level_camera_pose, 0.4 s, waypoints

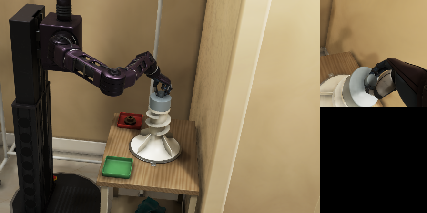R 92 902 1698, 0 100 1, 95 0 32, 24, tips 14 21 104, 21 57 105, 5 57 105, -9 36 47, -19 35 43. Base. Camera 1208, 5 50 87, 100 -10 0
R523725674500600501595500532024t500500500i500500500m500500500r500500500l500500500 B500500500

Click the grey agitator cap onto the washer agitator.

R523725674499600501595500532010t500506499i500496500m499496499
